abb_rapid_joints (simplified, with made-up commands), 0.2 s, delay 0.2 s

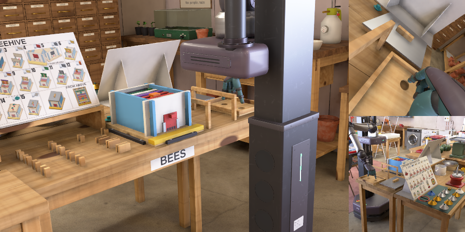R joints 86 84 43 84 -36 10 -48, 433 -378 43, -1 1 -100, 100 0 -1, 64, tips 15 -8 124, 16 100 126, 6 43 74, -10 40 66, -21 39 60. Torso joints 812. Base. Camera -789 969 501, 74 -62 -28, -65 -76 -5
MoveAbsJ [86.5,84.1,42.6,84.5,-36.1,10.4,-47.7], v10, fine, tool0;
g_MoveTo 64.2;
Set_thumb [14.9,-7.6,124.4];
Set_index [15.5,99.9,125.6];
Set_middle [6.4,43.2,74.0];
Set_ring [-9.8,39.9,66.0];
Set_little [-21.3,39.3,59.8];
Set_torso [811.8];
Set_base [0.0,0.0,0.0];

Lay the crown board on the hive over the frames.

MoveAbsJ [86.5,84.7,42.5,84.1,-36.2,10.2,-47.9], v20, fine, tool0;
g_MoveTo 58.2;
Set_thumb [14.9,-2.6,124.4];
Set_index [14.6,96.9,125.6];
Set_middle [6.4,43.8,73.4];
Set_ring [-9.9,40.0,65.9];
Set_little [-21.1,39.3,59.8];
Set_base [0.0,0.1,0.0];
